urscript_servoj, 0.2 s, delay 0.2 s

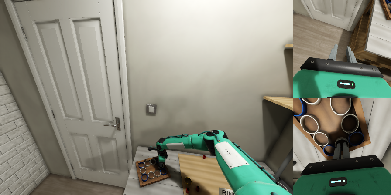R joints 70 43 -108 68 88 -56 -37, 636 -387 803, -1 0 -100, 91 -42 -1, 8. L joints 38 58 -92 125 -6 -52 76, 435 189 863, 63 -27 -73, -40 -91 -1, 30. Torso joints 773. Base. Camera 141 -38 1604, 85 -38 -35, -41 -91 0
servoj([1.2233, 0.7552, -1.8808, 1.1811, 1.5289, -0.9737, -0.6539]) # right
rq_move(237) # right
servoj([0.6627, 1.0108, -1.6108, 2.1829, -0.1122, -0.9038, 1.3184]) # left
rq_move(186) # left
set_torso([0.773])
set_base([0.000, 0.000, 0.0000])

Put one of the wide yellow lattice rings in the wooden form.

servoj([1.2982, 0.9328, -1.9123, 1.4159, 1.4818, -0.9981, -0.5971]) # right
rq_move(235) # right
servoj([0.6621, 1.0099, -1.6109, 2.1823, -0.1132, -0.9045, 1.3187]) # left
set_base([0.000, 0.000, 0.0003])
